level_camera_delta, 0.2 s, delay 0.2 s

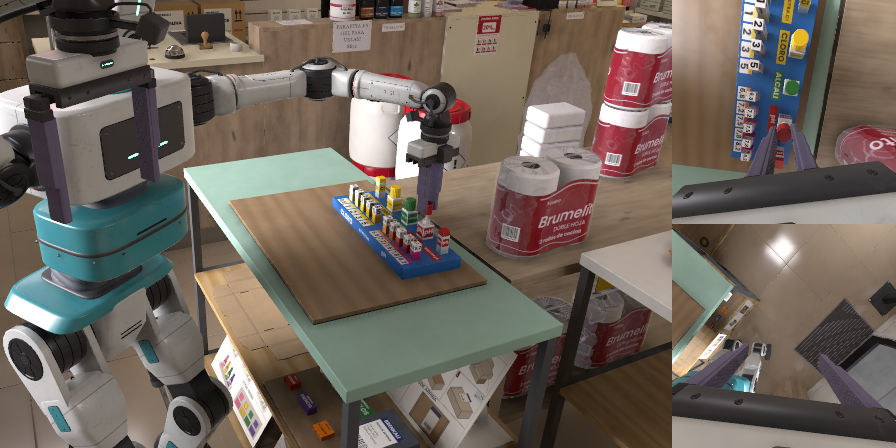R -259 330 720, 0 100 0, -49 0 -87, 128. L 236 667 1415, 0 100 0, 76 0 65, 25. Base. Camera 788, 1 45 89, 100 -3 0

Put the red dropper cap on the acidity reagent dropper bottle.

R500500500 L501510500500500500493 B500500500
